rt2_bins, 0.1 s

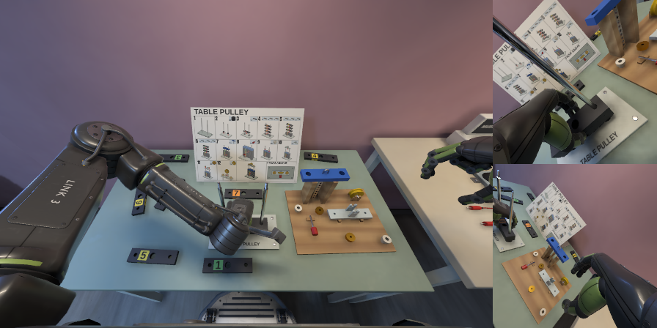R 310 -399 335, 1 1 -100, 91 42 1, 53, tips 15 13 124, 23 80 125, 6 81 125, -10 41 66, -22 39 59. L 347 1 72, 3 0 -100, -99 15 -3, 34, tips 15 -20 124, 24 -70 126, 7 -67 126, -10 -43 56, -22 -42 51. Base. Head 0 49. Camera 100 -2 637, 66 0 -75, 0 -100 0

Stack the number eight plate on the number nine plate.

0 128 128 128 128 128 128 115 128 128 128 128 128 128 128 128 128 128 128 128 128 128 128 128 128 128 128 128 128 201 127 137 130 128 123 129 128 123 130 128 128 128 128 128 128 128 128 128 128 128
